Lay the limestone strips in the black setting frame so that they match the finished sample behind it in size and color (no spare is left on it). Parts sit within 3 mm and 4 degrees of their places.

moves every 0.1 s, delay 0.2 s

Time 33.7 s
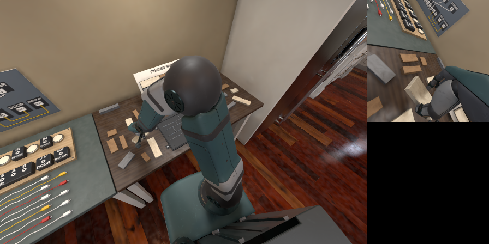C553 R437660350507599512414500550022t516521624i516572625m506545563e500536298

B472502426
B474502432
R500499500 B477502439
B480501448
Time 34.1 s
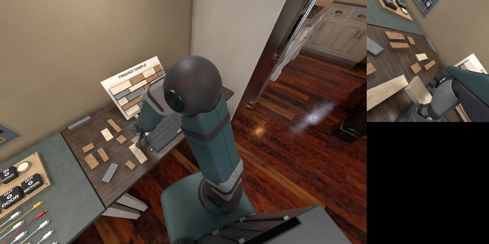C553 R438660350507599512414500550022t516521624i516572625m506545563e500536298

R499500500 B484501458
B488501468
B492501478
R500499500 B496501489
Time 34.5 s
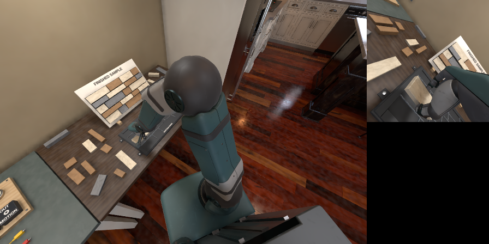C553 R437660350507599512414500550022t516521624i516572625m506545563e500536298

R500499499t503518496
hold
hold
hold
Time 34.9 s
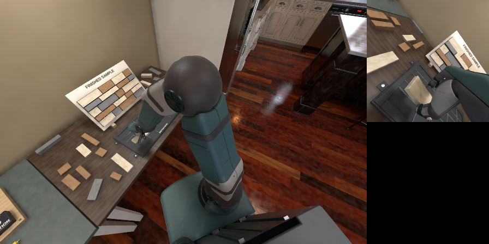C553 R437660349507599512414500550022t516521624i516572625m506545563e500536298

R501506500
R501514501
R502523501
R503527501
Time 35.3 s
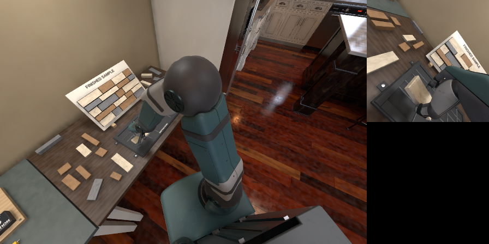C553 R437661349507599512414500550022t517521625i516572625m506545563e500537299

R503524501
R502516501500500500500
R502508500t500519495
hold
